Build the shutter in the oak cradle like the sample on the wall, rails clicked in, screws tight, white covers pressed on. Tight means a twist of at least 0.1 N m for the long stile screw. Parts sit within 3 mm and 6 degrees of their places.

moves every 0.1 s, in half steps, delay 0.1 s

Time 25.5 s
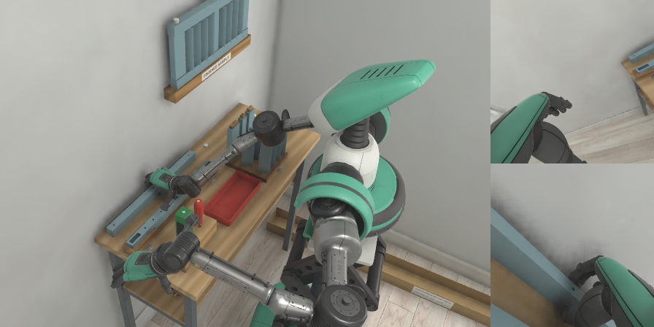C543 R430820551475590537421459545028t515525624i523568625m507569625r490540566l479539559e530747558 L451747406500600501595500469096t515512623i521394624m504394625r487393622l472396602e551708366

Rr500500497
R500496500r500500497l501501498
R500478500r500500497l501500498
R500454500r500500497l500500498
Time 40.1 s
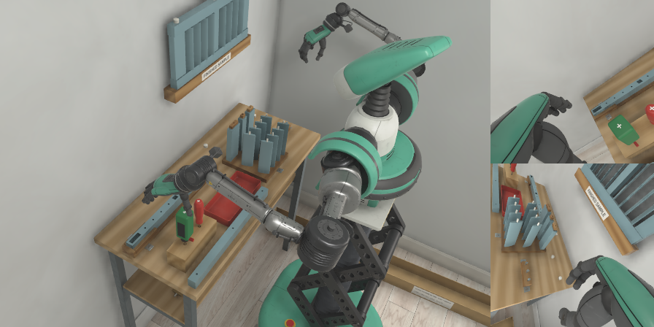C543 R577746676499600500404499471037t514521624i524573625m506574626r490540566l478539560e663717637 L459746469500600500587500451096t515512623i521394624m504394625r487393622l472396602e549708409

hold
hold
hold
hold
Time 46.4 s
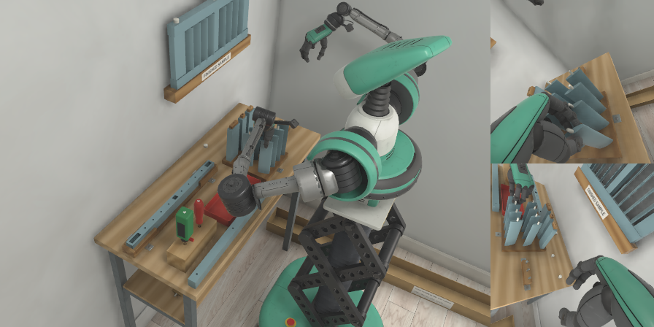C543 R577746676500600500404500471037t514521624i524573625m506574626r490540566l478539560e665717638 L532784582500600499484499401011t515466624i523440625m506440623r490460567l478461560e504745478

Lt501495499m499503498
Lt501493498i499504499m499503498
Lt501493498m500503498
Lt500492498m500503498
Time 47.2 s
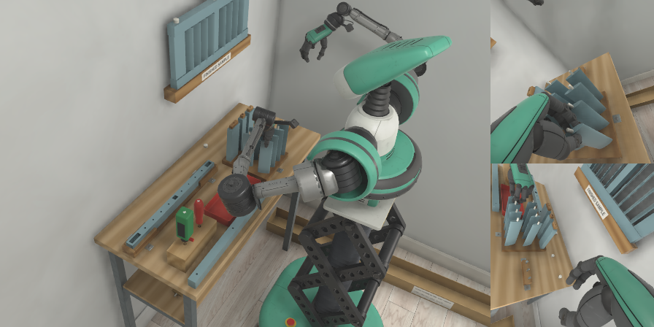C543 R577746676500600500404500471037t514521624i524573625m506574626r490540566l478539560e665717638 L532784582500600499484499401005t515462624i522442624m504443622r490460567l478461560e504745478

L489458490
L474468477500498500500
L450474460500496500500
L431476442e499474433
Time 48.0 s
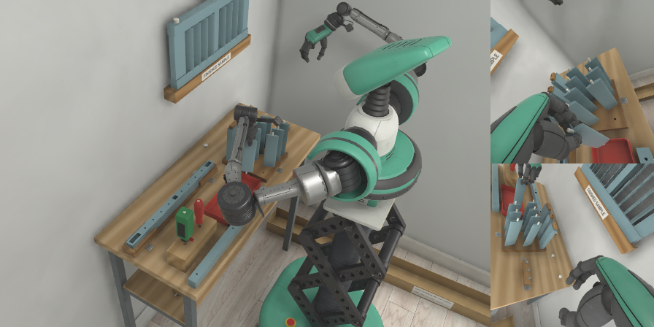C543 R577746676500600500404500471037t514521624i524573625m506574626r490540566l478539560e665718638 L514772568501600500487500401005t515462624i522442624m504443621r490460567l478461560e503737461

L416486431498496499500
L416488431498496499500
L414488432498496500500
L414490432498494500500
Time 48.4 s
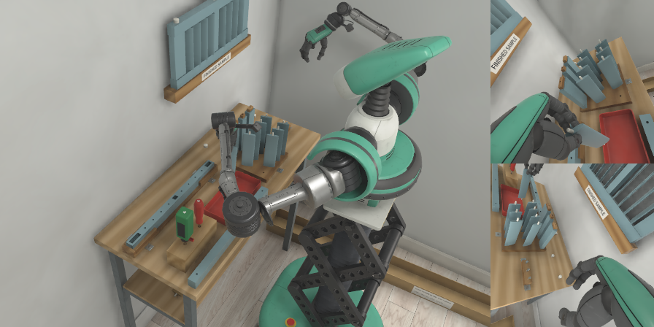C543 R577746676500600500404500471037t514521624i524573625m506574626r490540566l478539560e665718638 L496769554501600499490499400005t515462624i522442624m504443621r490460567l478461560e507733449

L416492431500494498500e513482468
L416492431500494498500e511482475
L414492432498494500500
L414494432498494500500
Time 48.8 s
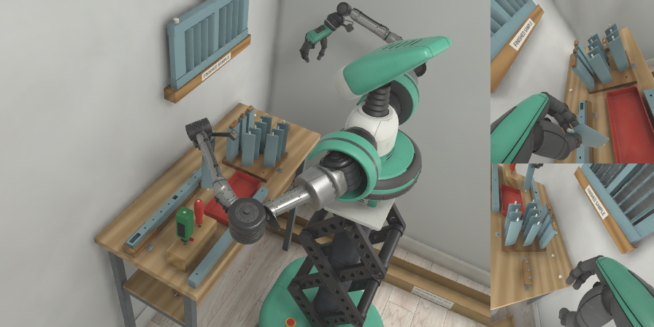C543 R577746676500600500404500471037t514521624i524573625m506574626r490540566l478539560e665718638 L478767539502600498494499400005t515462624i522442624m504443621r490460567l478461560e510730442

L416498431498496499500
L416500431498496499500
L417502433498496500500
L415504434498496500500
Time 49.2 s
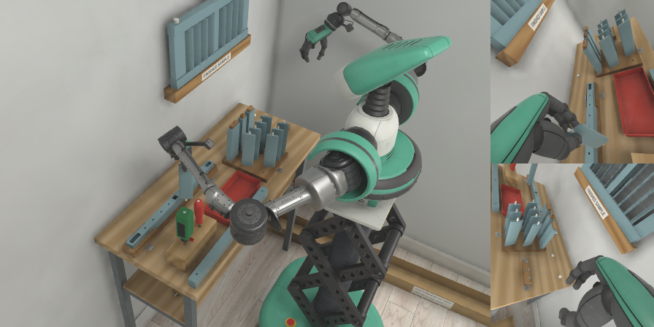C543 R577746676500600500404500471037t514521624i524573625m506574626r490540566l478539560e665718638 L460766525503600497498498400005t515462624i522442624m504443621r490460567l478461560e510729441

L415506434500496500500
L416508431500496500500e486494526
L421510434498496500500e480490536
L427512441498496500500
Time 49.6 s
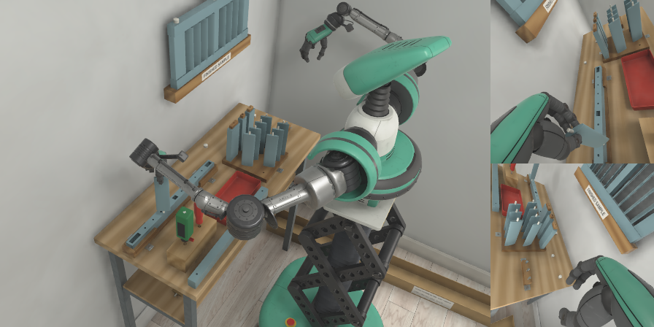C543 R577746676500600500404500471037t514521624i524573625m506574626r490540566l478539560e665718638 L442768511504600498500498400005t515462624i522442624m504443621r490460567l478461560e508729446

L447514459
L468510477
L487508489
L495508495498498500500
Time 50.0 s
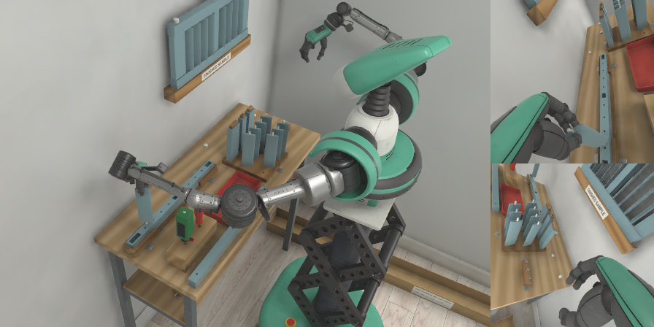C543 R577746676500600500404500471037t514521624i524573625m506574626r490540566l478539560e665717638 L431770502504600497502497400005t515462624i522442624m504443621r490460567l478461560e504728454

hold
L500502502
hold
hold
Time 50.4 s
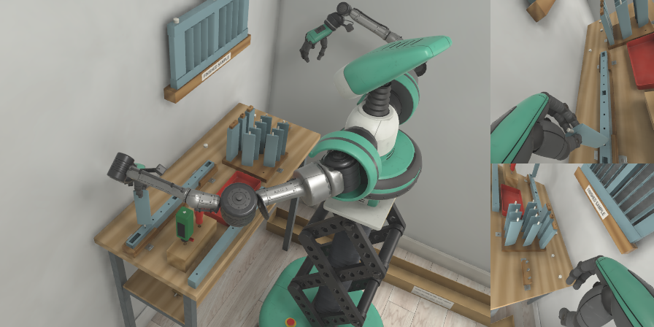C543 R577746676500600500404500471037t514521624i524573625m506574626r490540566l478539560e665717638 L430771502504600497503496400005t515462624i522442624m504443621r490460567l478461560e504729454

hold
L501502496
L501506496
L499506496
L500506500
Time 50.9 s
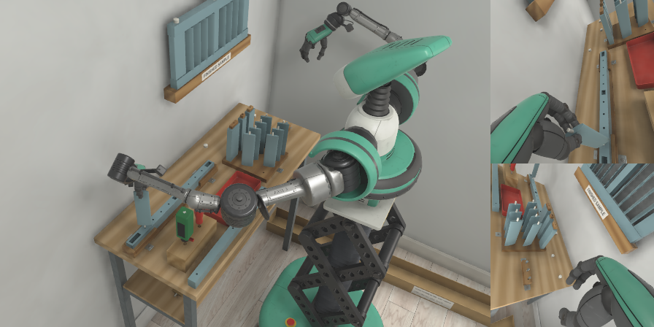C543 R577746676500600500404500471037t514521624i524573625m506574626r490540566l478539560e665717638 L430772501504600496503496400005t515462624i522442624m504443621r490460567l478461560e504729454

L500506500
L500506502
L498512500
L499518502
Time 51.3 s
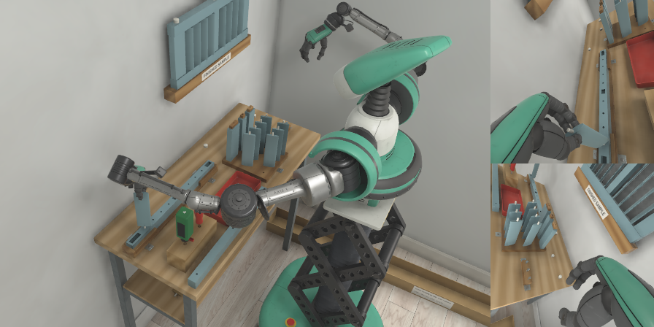C543 R577746676500600500404500471037t514521624i524573625m506574626r490540566l478539560e665717638 L430774501504600496503496400005t515462624i522442624m504443621r490460567l478461560e504729454

L499518502500498500500
L499512502498498499500
L499506502
hold
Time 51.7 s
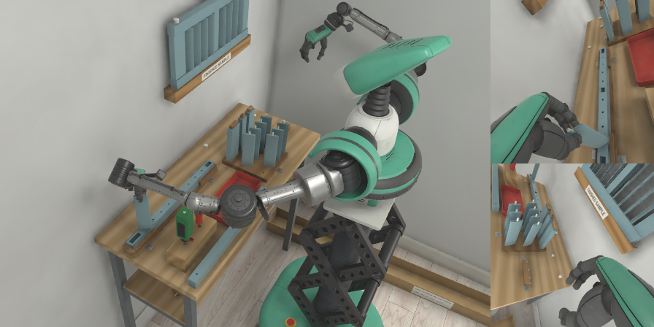C543 R577746676500600500404500471037t514521624i524573625m506574626r490540566l478539560e665717638 L430777502504600496504496400005t515462624i522442624m504443621r490460567l478461560e504730455

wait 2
L500502498t500494498i500503499m500502499
Lt500498500i500501500m500501500
Lt500501500i500499500m500499500
Lt500501500i500498500
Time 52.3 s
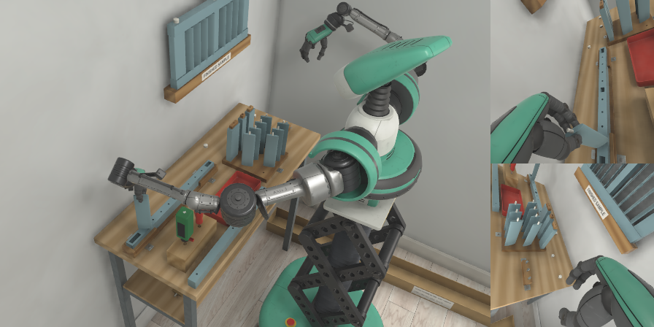C543 R578746676500600500404500471037t514521624i524573625m506574626r490540566l478539560e665717638 L430777502505600495504495400006t515463624i522442624m504443621r490460567l478461560e504730456

Lt500502500i500498500m500498500
hold
hold
L500494500t500504500i501499500m501497502
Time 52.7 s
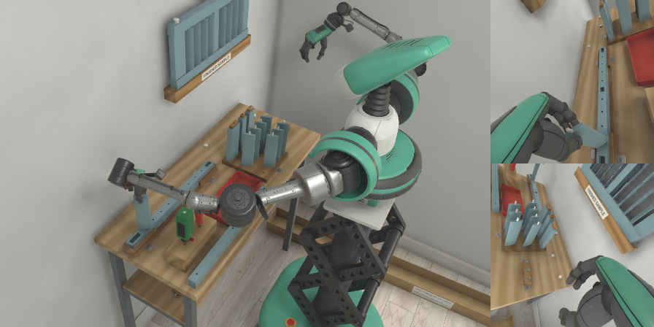C543 R577746676500600500404500471037t514521624i524573625m506574626r490540566l478539560e665717638 L430777502505600495504495400010t515465624i522440624m504441621r490460567l478461560e504730455

L500476500i501499501m501497503
L502458500i501498501m501498503
L507452503
L514458509i501499500m501500501
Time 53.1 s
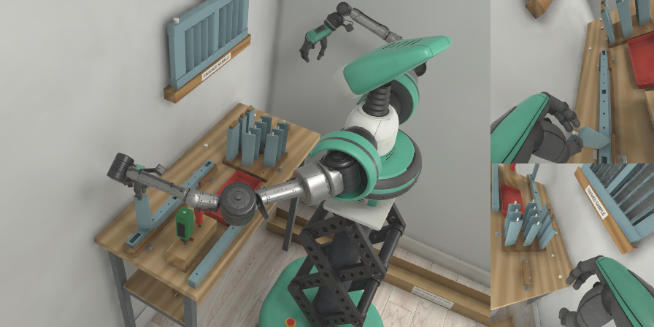C543 R577746676500600500404500471037t514521624i524573625m506574626r490540566l478539560e665717638 L430772502505600495504495400016t515469624i523438625m505438625r490460567l478461560e504729455

L534464529500502502500
L556470546500504502500m500499500e515498459
L573476559502504500500e519498457
L583478567502504500500e515498466
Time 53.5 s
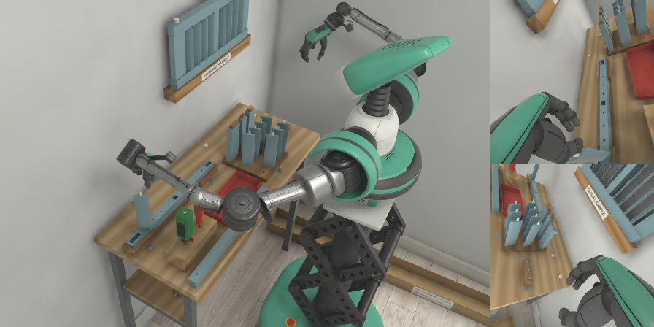C543 R577746676500600500404500471037t514521624i524573625m506574626r490540566l478539560e665717638 L438765509503600495502495400016t515469624i524437625m506437625r490460567l478461560e506728450

L587482572502504500500e512500474
L587486572502504500500e510498481
L584490571502504500500
L585492573502506500500
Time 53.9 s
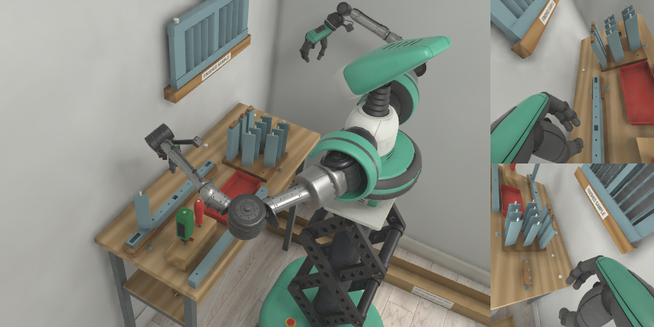C543 R577746676500600500404500471037t514521624i524573625m506574626r490540566l478539560e665718638 L456761523503600496499496400017t515469624i524437625m506437625r490460567l478461560e509727443

L585498573
L585502573502504500500
L585506573502506500500
L585506573502506500500
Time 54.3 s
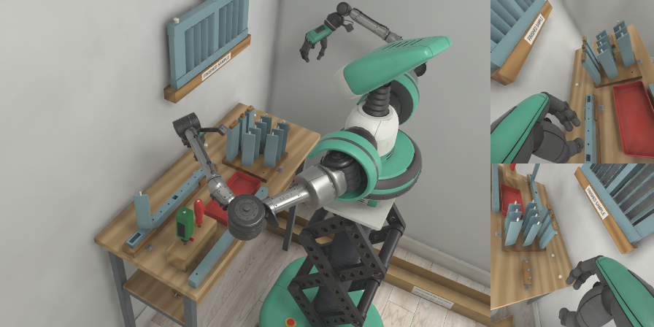C543 R577746676500600500404500471037t514521624i524573625m506574626r490540566l478539560e665717638 L474761538503600497496497400017t515469624i524437625m506437625r490460567l478461560e509729444

L585506573502506501500
L585506573500506502500e484506537
L585506573500506500500e481504543
L585504573502504500500
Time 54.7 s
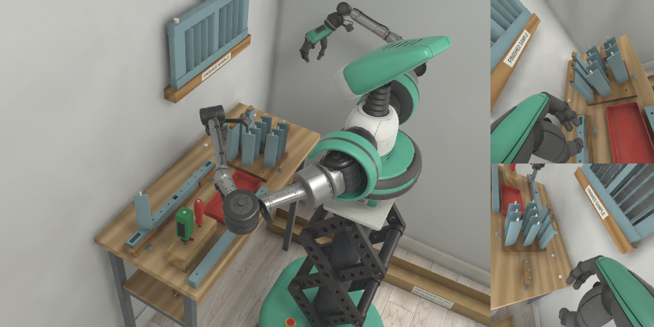C543 R577746676500600500404500471037t514521624i524573625m506574626r490540566l478539560e665717638 L492762553501600497492497400017t515469624i524437625m506437625r490460567l478461560e506731450

L585508573502504500500
L585508573502506501500
L585512573
L584516571502504500500
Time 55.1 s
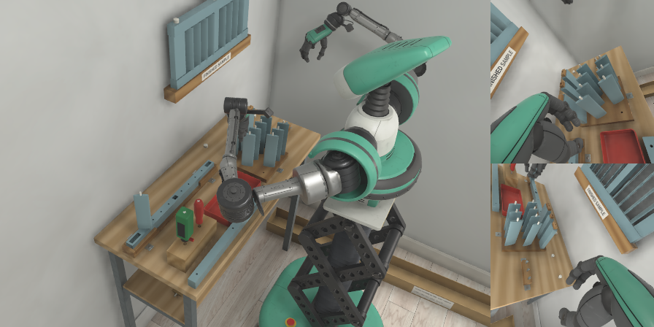C543 R577746676500600500404500471037t514521624i524573625m506574626r490540566l478539560e665718638 L510764568501600498488498401017t515469624i524437625m506437625r490460567l478461560e502733462

L584520571502504500500
L582524571502504500500e497512577
L580528568502504500500e502510578
L574528561502504501500
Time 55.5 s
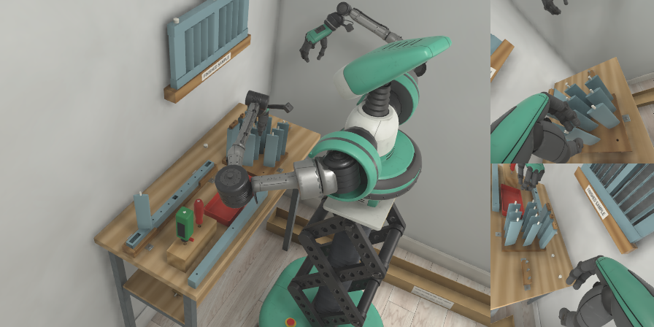C543 R577746676500600500404500471037t514521624i524573625m506574626r490540566l478539560e665718638 L527769583501600498485498401017t515469624i524437625m506437625r490460567l478461560e501736478

L553524543502504501500
L531518526
L512514509
L502510501
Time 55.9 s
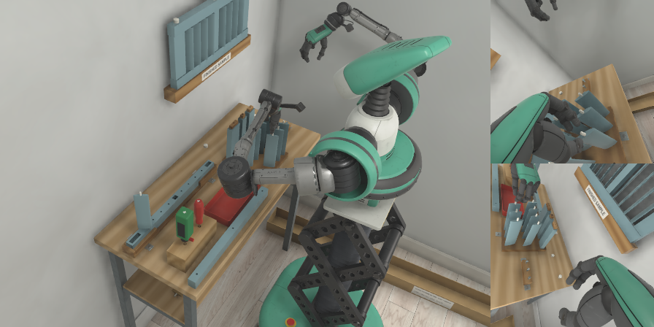C543 R578746676500600500404500471037t514521624i524573625m506574626r490540566l478539560e665718638 L537773591500600499483499401017t515469624i524437625m506437625r490460567l478461560e502738490

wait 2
L500500500
hold
L500502500
L502512500
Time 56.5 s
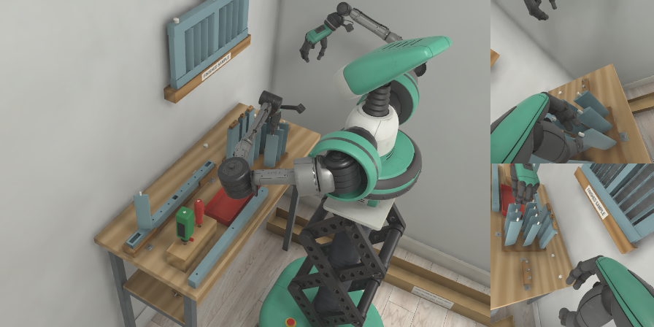C543 R577746676500600500404500471037t514521624i524573625m506574626r490540566l478539560e665718638 L537774591500600499483499401017t515469624i524437625m506437625r490460567l478461560e503739490

L504526499
L502532500
L500530500
L500528500
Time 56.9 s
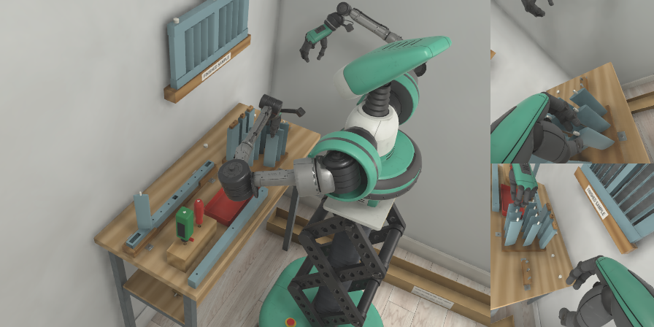C543 R577746676500600500404500471037t514521624i524573625m506574626r490540566l478539560e665718638 L538779591500600499483499401017t515469624i524437625m506437625r490460567l478461560e503741489

L500524500
L500514500
hold
hold
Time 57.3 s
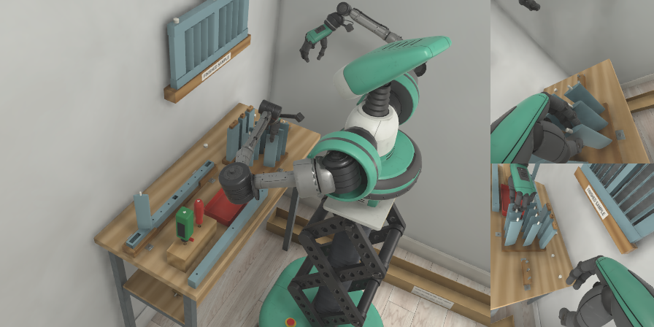C543 R577746676500600500404500471037t514521624i524573625m506574626r490540566l478539560e665718638 L538784591501600499483499401017t515469624i524437625m506437625r490460567l478461560e504744489

Lt500499501i499502500m499502500
Lt500495499i499504499m499504498
Lt501494499i499504499
Lt501493499i499504499m499504499
Lt501494499i499504499m499504498
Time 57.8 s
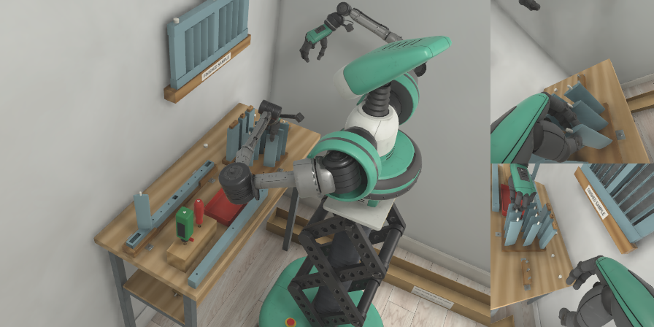C543 R577746676500600500404500471037t514521624i524573625m506574626r490540566l478539560e665718638 L538784591500600499483499401008t515464624i523441624m505441623r490460567l478461560e504744489

Lt501493498
Lt501493498m500504498
Lt500493498i499503499
hold
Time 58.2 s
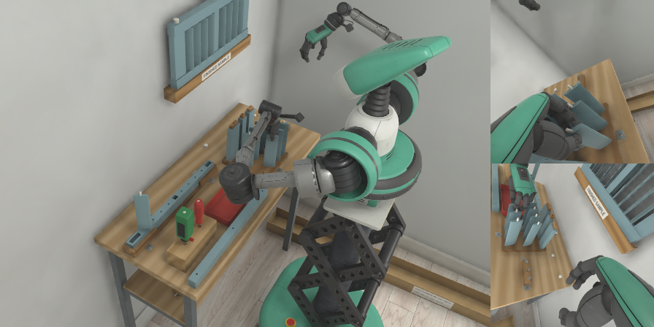C543 R577746676500600500404500471037t514521624i524573625m506574626r490540566l478539560e665718638 L538784591500600499483499401005t516462624i522442624m504443623r490460567l478461560e504744489

hold
L502478500
L499460496500498500500
L489458490
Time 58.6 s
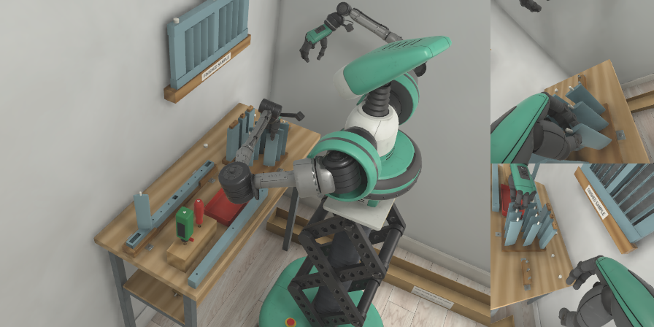C543 R577746676500600500404500471037t514521624i524573625m506574626r490540566l478539560e665718638 L538781591500600499483500401005t515462624i521442624m504443623r490460567l478461560e504743489

L474468477
L452472460500496500500
L431476442
L420478432498496499500e493476419
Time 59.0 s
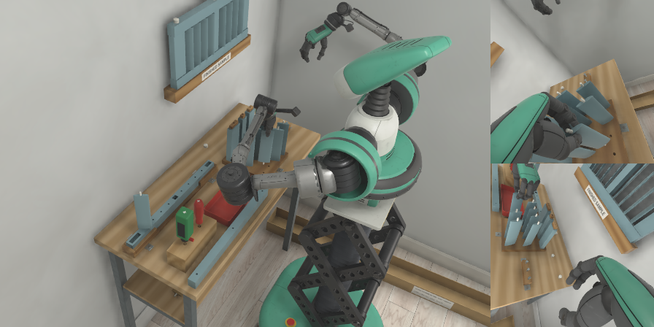C543 R578746676500600500404500471037t514521624i524573625m506574626r490540566l478539560e665718638 L530774586500600499486500401005t515462624i521442624m504443623r490460567l478461560e502740484

L418480429498496499500
L416480431
L416484431498496499500
L416486431498496499500
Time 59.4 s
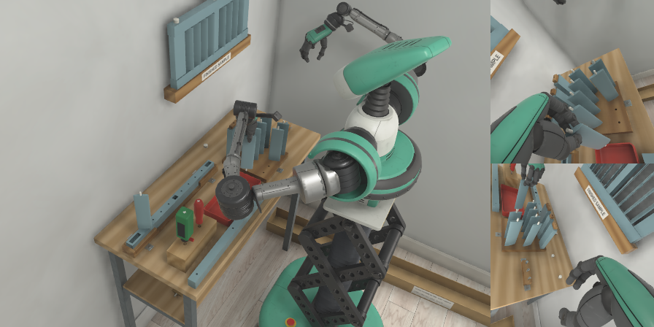C543 R577746676500600500404500471037t514521624i524573625m506574626r490540566l478539560e665718638 L513770571501600499488499401005t515462624i521442624m504443623r490460567l478461560e502736467

L416488431498496499500
L416490431498494500500
L414494430498494500500
L414494430498494499500e515484458
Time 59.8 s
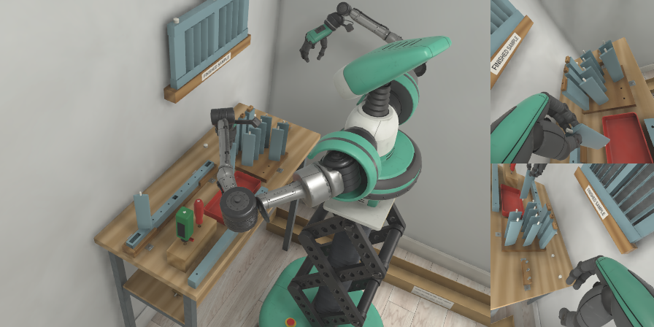C543 R577746676500600500404500471037t514521624i524573625m506574626r490540566l478539560e665718638 L495768557502600498492498400005t515462624i521442624m504443623r490460567l478461560e505733454

L414494432498494499500e513484466
L415494434500494498500e512484471
L413496434500494500500e510492479
L412498432498494500500e507496486
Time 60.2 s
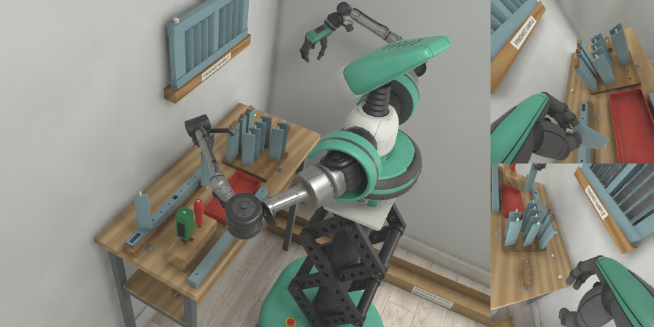C543 R577746676500600500404500471037t514521624i524573625m506574626r490540566l478539560e665717638 L477767543503600498496498400005t515462624i521442624m504443623r490460567l478461560e508730446

L414500432e503496493
L414502432498496499500e501498498
L415502434e497496505
L415504434498496500500
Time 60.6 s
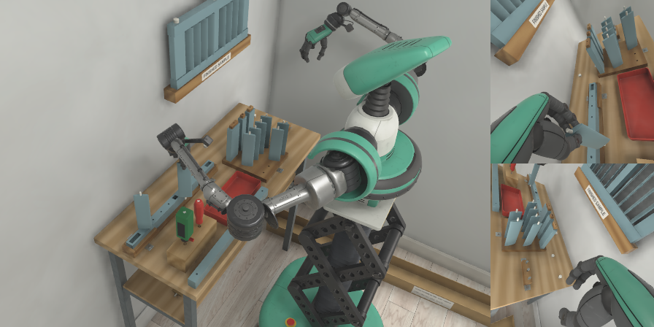C543 R577746676500600500404500471037t514521624i524573625m506574626r490540566l478539560e665718638 L459767529504600497499497400005t515462624i521442624m504443623r490460567l478461560e508729444

L415506434498496500500
L417508437500496500500
L425510444500496500500
L447510459498496500500
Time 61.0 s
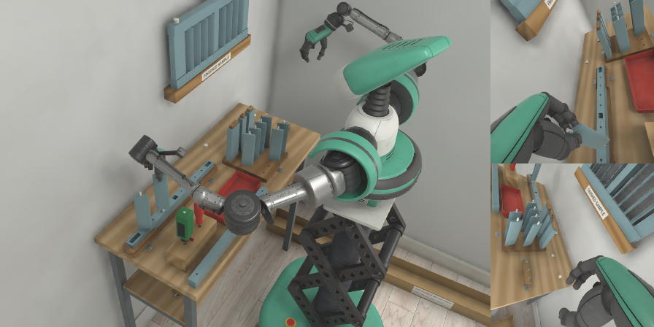C543 R577746676500600500404500471037t514521624i524573625m506574626r490540566l478539560e665718638 L441769515505600497502497400005t515462624i521442624m504443623r490460567l478461560e506729448

L470508476
L487508489498498500500
L495508497
L498506500
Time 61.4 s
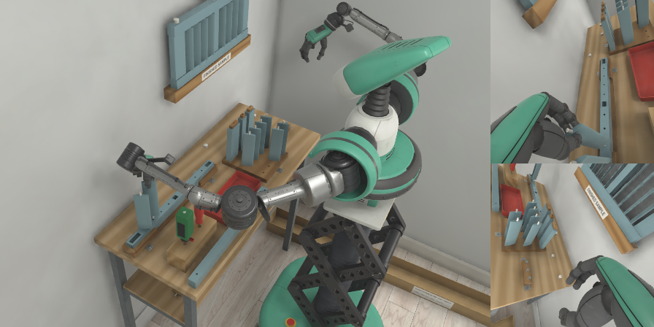C543 R577746676500600500404500471037t514521624i524573625m506574626r490540566l478539560e665718638 L435771511505600496503496400005t515462624i521442624m504443623r490460567l478461560e505729453

L500504500
hold
hold
hold
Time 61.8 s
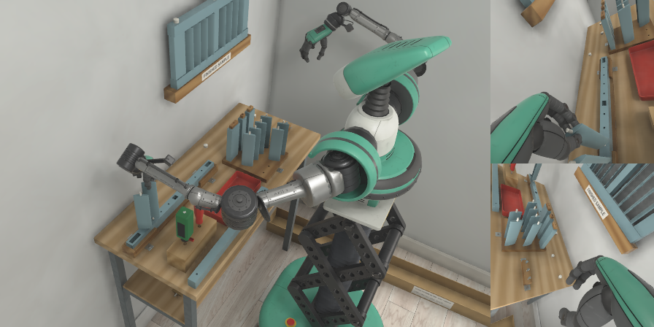C543 R577746676500600500404500471037t514521624i524573625m506574626r490540566l478539560e665718638 L435772511505600496504496400005t515462624i521442624m504443623r490460567l478461560e505729453

L500502502
L499504504
L499506504
L499508502
L500514500
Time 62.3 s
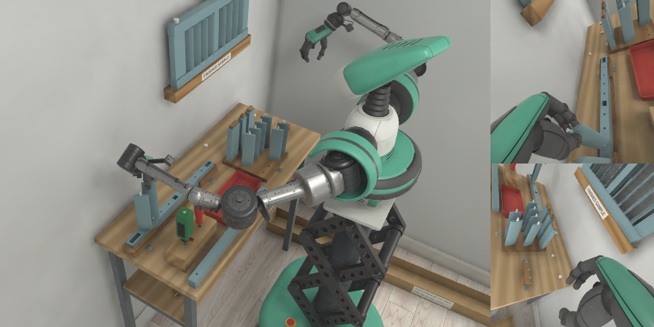C543 R577746676500600500404500471037t514521624i524573625m506574626r490540566l478539560e665718638 L435772511505600496504496400005t515462624i521442624m504443623r490460567l478461560e505730453

L502518500502502501500
L503516497503504503500
L503512495503504503500
L503508497
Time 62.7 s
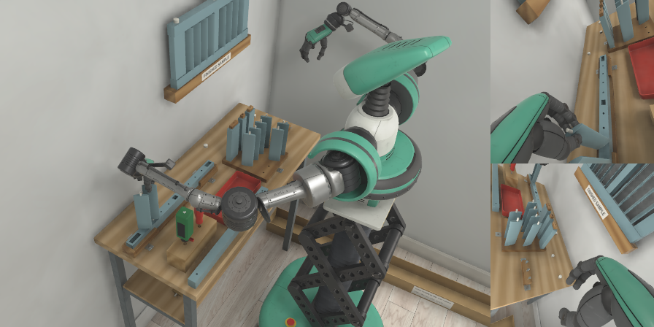C543 R577746676500600500404500471037t514521624i524573625m506574626r490540566l478539560e665718638 L435776511504600497502497400005t515462624i521442624m504443623r490460567l478461560e505731453

hold
hold
hold
L500498500t500497499i500502499m500501499
Lt499500500i500501500m500501500
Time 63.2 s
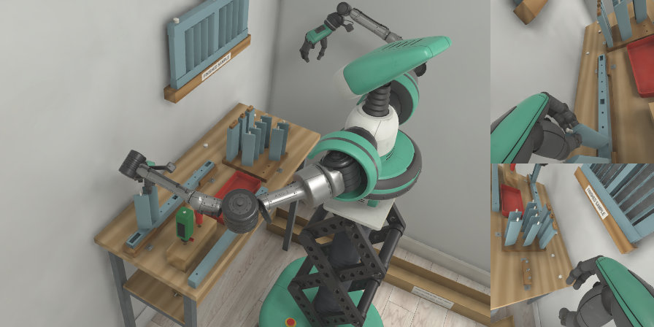C543 R577746676500600500404500471037t514521624i524573625m506574626r490540566l478539560e665718638 L436777511503600497501497400005t515462624i521442624m504443623r490460567l478461560e505732452

Lt500501500i500499500m500499500
L500498500t500501500i500498500m500498500
Lt500502500i500497500m500498500
Lm500498500
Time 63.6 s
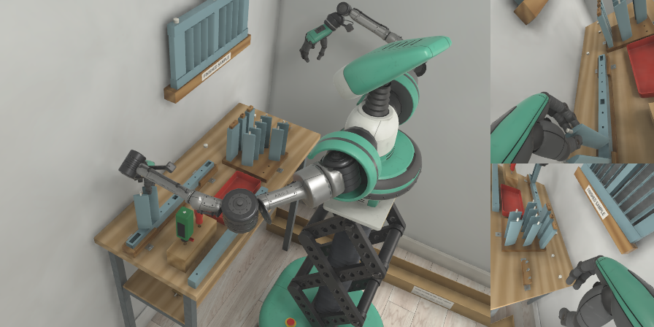C543 R577746676500600500404500471037t514521624i524573625m506574626r490540566l478539560e665718638 L435777511503600497501497400008t515464624i522440624m504441623r490460567l478461560e505732452

Lt500504500m501498501
L500496500i501500501m501498502
L502478500t500503500i502499501m502499502
L502458500m501499501
L505452503m501499500
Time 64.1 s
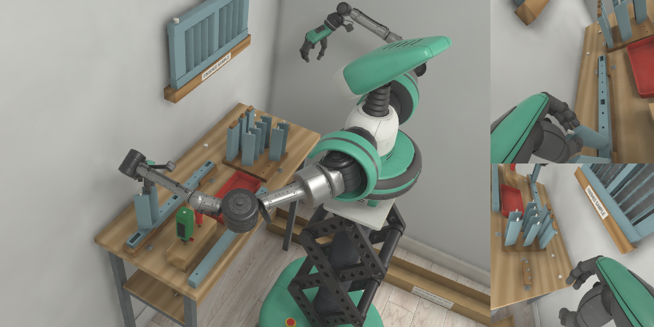C543 R577746676500600500404500471037t514521624i524573625m506574626r490540566l478539560e665718638 L436775511503600497501497400015t515468624i523438626m505439625r490460567l478461560e505731452

L512458509500502500500
L533466527e506486482
L556470546500504500500
L574476561500504500500
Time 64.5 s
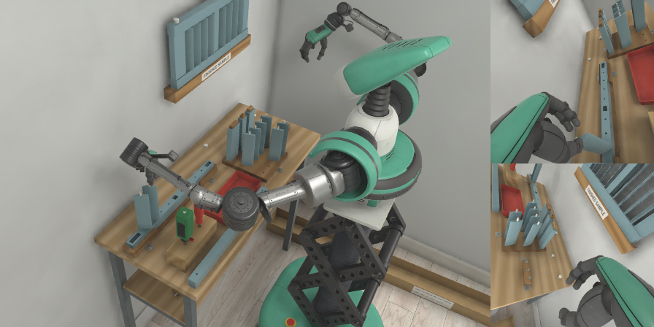C543 R577746676500600500404500471037t514521624i524573625m506574626r490540566l478539560e665718638 L439766514503600497500497400016t515469624i524438626m506438625r490460567l478461560e506728450

L581480567500504500500
L586484570502504500500
L585486573502504500500
L585490573
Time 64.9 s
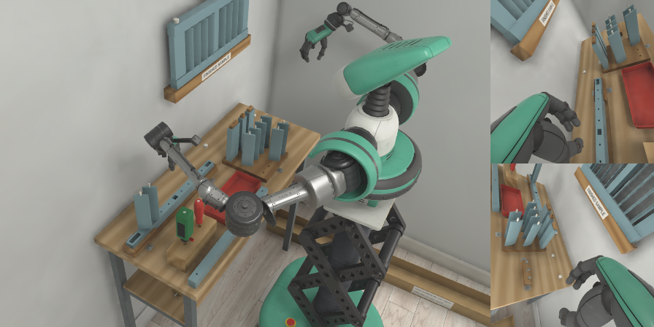C543 R578746676500600500404500471037t514521624i524573625m506574626r490540566l478539560e665718638 L455762527502600497498497400016t515469624i524438626m506438625r490460567l478461560e507728446

L585494573500504500500e496496507
L585498573500504500500
L585500573502504500500
L585504573502504500500
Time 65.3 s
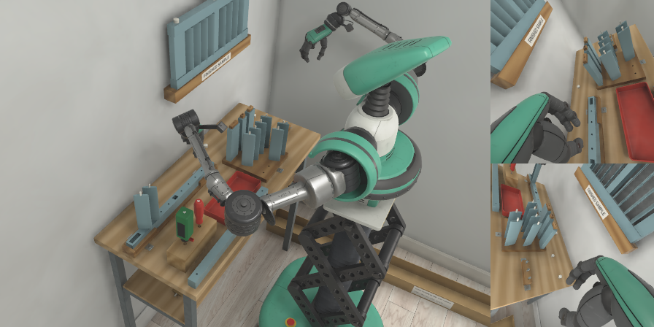C543 R577746676500600500404500471037t514521624i524573625m506574626r490540566l478539560e665718638 L473761542502600497495497400016t515469624i524438626m506438625r490460567l478461560e507728447

L585506573502506500500
L585506573
L585508573500504500500
L585506573500504502500
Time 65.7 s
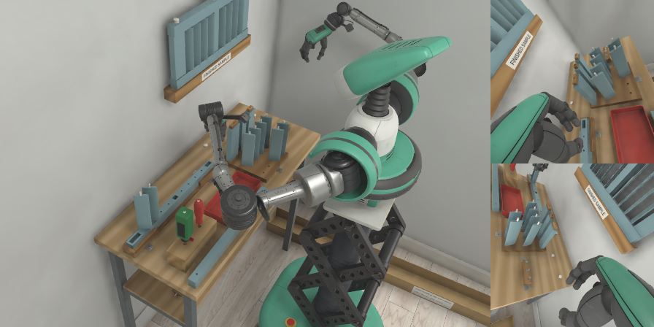C543 R577746676500600500404500471037t514521624i524573625m506574626r490540566l478539560e665718638 L491762557502600498492498400016t515469624i524438626m506438625r490460567l478461560e504730455

L585504573502506501500e485504559
L585506573e488502562
L584510571502504500500e490504572
L584514571502504500500
